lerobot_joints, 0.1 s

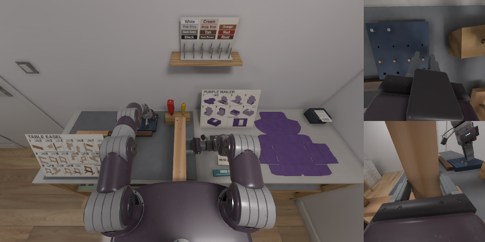R joints 7 83 55 21 -95 -91 -161, 429 -8 109, 2 100 -1, 100 -2 2, 70. L joints 4 81 10 46 17 23 -33, 667 202 80, 36 -9 -93, -24 -97 0, 25. Torso joints 855. Base. Head -1 53. Camera 19 -1 922, 60 -1 -80, -2 -100 0
{"right_j1.pos": 6.7, "right_j2.pos": 83.3, "right_j3.pos": 55.1, "right_j4.pos": 21.4, "right_j5.pos": -95.1, "right_j6.pos": -91.5, "right_j7.pos": -161.3, "right_grip.pos": 74, "left_j1.pos": 3.7, "left_j2.pos": 81.3, "left_j3.pos": 9.8, "left_j4.pos": 46.2, "left_j5.pos": 17.5, "left_j6.pos": 22.5, "left_j7.pos": -32.6, "left_grip.pos": 27, "t1.pos": 854.6, "forward.pos": 0.0, "left.pos": 0.0, "turn_left.pos": 0.0, "pan.pos": -1.3, "tilt.pos": 53.0}

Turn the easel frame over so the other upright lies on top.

{"right_j1.pos": 6.7, "right_j2.pos": 84.3, "right_j3.pos": 54.2, "right_j4.pos": 21.5, "right_j5.pos": -94.9, "right_j6.pos": -91.8, "right_j7.pos": -159.5, "right_grip.pos": 64, "left_j1.pos": 3.7, "left_j2.pos": 81.2, "left_j3.pos": 9.8, "left_j4.pos": 46.2, "left_j5.pos": 17.5, "left_j6.pos": 22.4, "left_j7.pos": -32.7, "left_grip.pos": 27, "t1.pos": 854.9, "forward.pos": -0.1, "left.pos": -0.1, "turn_left.pos": 0.0, "pan.pos": -1.2, "tilt.pos": 53.0}
